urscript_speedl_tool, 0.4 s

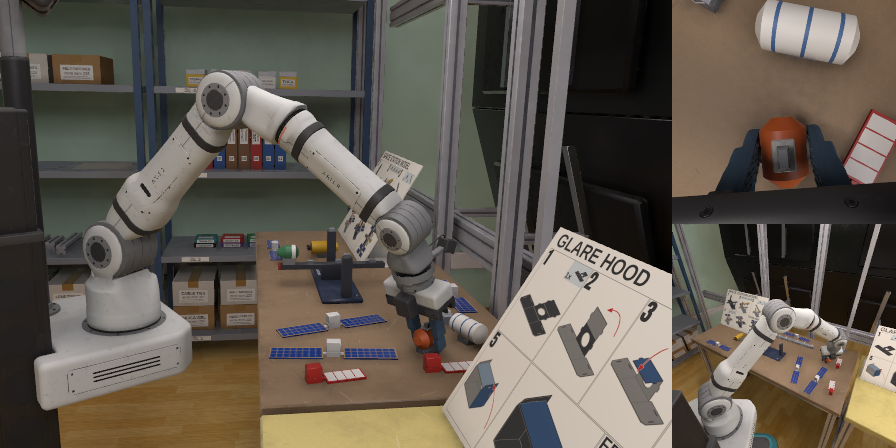R 170 407 951, 26 93 24, 69 -1 -72, 38. Base. Camera 429, 0 21 98, 100 -2 0

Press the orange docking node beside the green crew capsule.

speedl(in_tool([0.044, -0.032, -0.080, -0.01, 0.00, 0.03]), a=5)
rq_move(190)
set_base([0.000, 0.000, 0.000])
